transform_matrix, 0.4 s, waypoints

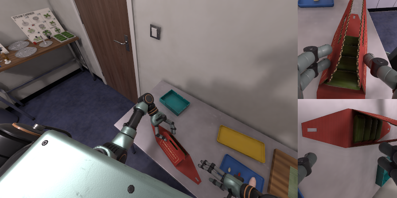R 291 -202 909, 26 62 -74, 29 68 67, 90, tips 0 -54 146, 12 53 147, -12 53 146. L 394 19 916, -36 -75 -56, -90 43 0, 45, tips 0 31 145, 12 -29 146, -12 -32 146. Base. Camera 121 27 1571, 56 23 -79, 38 -92 0
right matrix: -0.919 0.291 0.264 0.291 0.393 0.678 0.621 -0.202 0.001 0.675 -0.738 0.909; gripper: 0.090; thumb: 0.000 -0.054 0.146; index: 0.012 0.053 0.147; middle: -0.012 0.053 0.146
left matrix: -0.241 -0.902 -0.359 0.394 -0.508 0.432 -0.745 0.019 0.827 0.003 -0.562 0.916; gripper: 0.045; thumb: 0.000 0.031 0.145; index: 0.012 -0.029 0.146; middle: -0.012 -0.032 0.146
base: 0.000 0.000 0.000

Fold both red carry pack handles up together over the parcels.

right matrix: -0.905 0.312 0.288 0.281 0.425 0.671 0.608 -0.210 -0.004 0.673 -0.740 0.875; middle: -0.012 0.052 0.147
left matrix: -0.241 -0.902 -0.358 0.394 -0.508 0.432 -0.746 0.020 0.827 0.002 -0.562 0.916; gripper: 0.033; thumb: 0.000 0.026 0.145; index: 0.012 -0.024 0.146; middle: -0.012 -0.026 0.146
